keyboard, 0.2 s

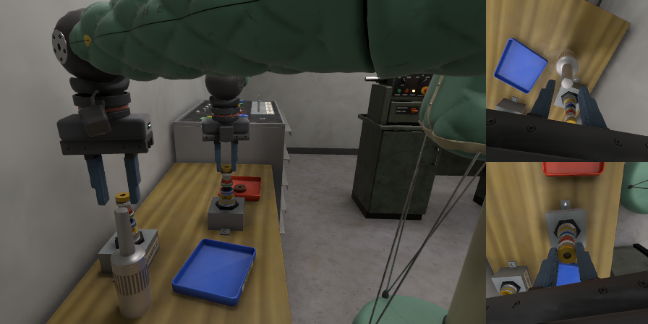R -41 256 672, 0 100 0, 99 0 10, 26. L -188 195 389, 0 100 1, -100 0 -10, 36. Camera 414, 0 34 94, 100 -1 0

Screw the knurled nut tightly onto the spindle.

R> r1 q1 z14 L> f22 s1
